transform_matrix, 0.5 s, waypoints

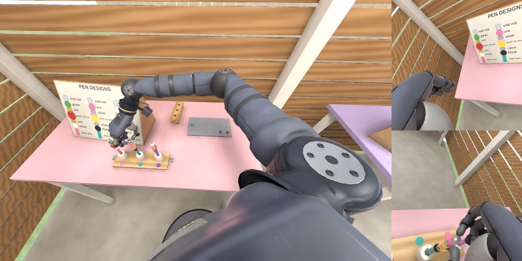R 518 16 159, 0 0 -100, -22 97 0, 8, tips 18 30 107, 18 64 108, 6 44 74, -10 40 66, -22 39 59. L 445 353 442, 0 0 -100, -100 0 0, 96, tips 15 12 123, 21 -106 124, 4 -106 125, -13 -107 122, -28 -104 102. Base. Head -34 52. Camera 113 -43 620, 51 -35 -79, -56 -83 0
right matrix: -0.975 -0.223 -0.003 0.518 -0.223 0.975 -0.003 0.016 0.003 -0.002 -1.000 0.159; gripper: 0.008; thumb: 0.018 0.030 0.107; index: 0.018 0.064 0.108; middle: 0.006 0.044 0.074; ring: -0.010 0.040 0.066; little: -0.022 0.039 0.059
left matrix: 0.001 -1.000 -0.001 0.445 -1.000 -0.001 0.000 0.353 0.000 0.001 -1.000 0.442; gripper: 0.096; thumb: 0.015 0.012 0.123; index: 0.021 -0.106 0.124; middle: 0.004 -0.106 0.125; ring: -0.013 -0.107 0.122; little: -0.028 -0.104 0.102
base: 0.000 0.000 0.000
head: -0.595 0.904

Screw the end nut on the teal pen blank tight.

right matrix: -0.314 -0.950 0.003 0.514 -0.950 0.314 -0.002 0.020 0.001 -0.003 -1.000 0.158; thumb: 0.017 0.030 0.106; ring: -0.010 0.040 0.065; little: -0.021 0.039 0.059
left matrix: 0.001 -1.000 -0.001 0.445 -1.000 -0.001 -0.001 0.354 0.001 0.001 -1.000 0.441
